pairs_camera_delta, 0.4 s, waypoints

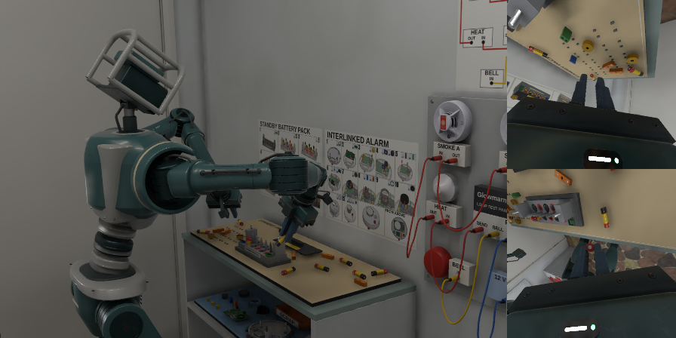R 94 188 1696, -33 82 47, 56 57 -60, 13. L -77 156 2043, 22 59 78, -97 4 24, 18. Base. Camera 646, -3 -98 -19

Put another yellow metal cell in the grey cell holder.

R: position x=-39 y=-17 z=+68 rotation rx=+15.0 ry=-7.8 rz=-28.6 grip=-12 | L: position x=+3 y=-3 z=+120 rotation rx=-4.9 ry=-16.0 rz=-1.3 | base forward=+0 left=+0 turn_left=+0.0
